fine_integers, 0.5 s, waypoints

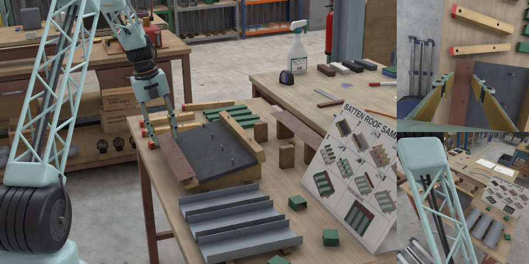R 870 203 77, 12 -13 -98, 68 -71 18, 56. Base. Camera -602 -782 816, 80 46 -38, 47 -88 -6
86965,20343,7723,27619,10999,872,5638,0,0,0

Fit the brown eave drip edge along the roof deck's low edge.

87023,20118,6673,27620,11006,837,4680,12,9,2
